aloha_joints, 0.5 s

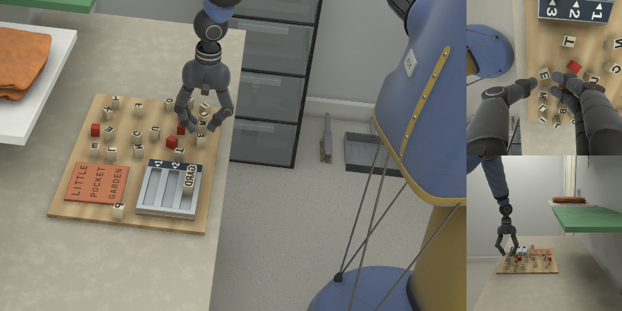R joints 128 30 -128 126 -58 16 -164, 615 -134 73, 1 0 -100, 96 -28 1, 23, tips 0 -24 177, 15 22 178, -15 22 178. Torso joints 543. Base. Camera 955 1358 1148, -22 -76 -61, -97 21 9
[2.232, 0.521, -2.241, 2.202, -1.007, 0.272, -2.860, 0.15, 0.000, -0.024, 0.177, 0.015, 0.022, 0.178, -0.015, 0.022, 0.178, 0.543, 0.000, 0.000, 0.000]

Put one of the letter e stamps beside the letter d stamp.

[2.210, 0.518, -2.247, 2.195, -1.002, 0.251, -2.862, 0.15, 0.000, -0.024, 0.176, 0.015, 0.023, 0.178, -0.015, 0.022, 0.178, 0.543, 0.000, 0.000, 0.000]
